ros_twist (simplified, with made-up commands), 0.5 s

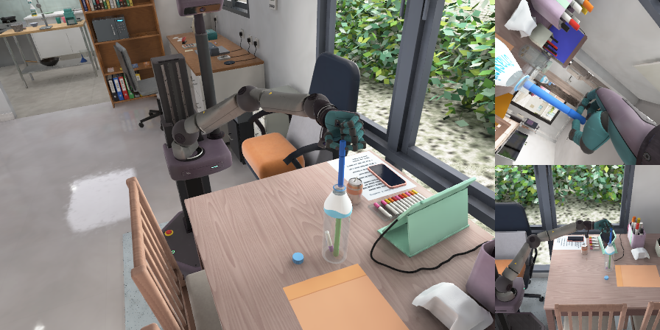R 804 290 376, 73 -69 0, 69 73 3, 3, tips 19 34 107, 19 58 108, 7 45 62, -10 43 56, -22 42 51. Camera 1396 -120 780, -82 24 -53, 33 94 -8

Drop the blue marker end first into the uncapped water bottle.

twist: {linear: {x: 0.000, y: 0.000, z: -0.046}, angular: {x: -0.01, y: -0.02, z: 0.00}}
gripper: {position: 0.000}
thumb: {thumb_x: 0.000, thumb_y: 0.000, thumb_z: 0.000}
index: {index_x: 0.000, index_y: 0.000, index_z: 0.000}
middle: {middle_x: 0.000, middle_y: 0.000, middle_z: 0.000}
ring: {ring_x: 0.000, ring_y: 0.000, ring_z: 0.000}
little: {little_x: 0.000, little_y: 0.000, little_z: 0.000}
